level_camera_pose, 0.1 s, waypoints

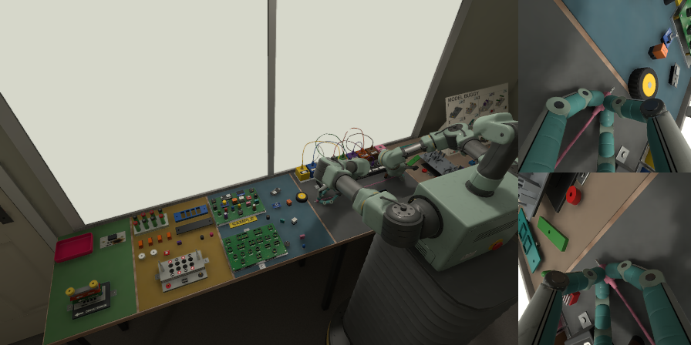R 708 1085 1172, 56 74 38, -61 67 -42, 4, tips 0 -8 143, 11 3 145, -11 3 145. L 269 1084 1000, -66 74 -12, -73 -67 -13, 4, tips 0 7 142, 11 -3 145, -11 -3 145. Base. Camera 1099, -1 67 74, 100 2 0
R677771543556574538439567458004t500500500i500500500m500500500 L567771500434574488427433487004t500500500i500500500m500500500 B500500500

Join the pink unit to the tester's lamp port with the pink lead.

R676767543556574538439567458000t500505497i483495490m517495490 L568767500435575488427433487000t500496497i483505491m517504490
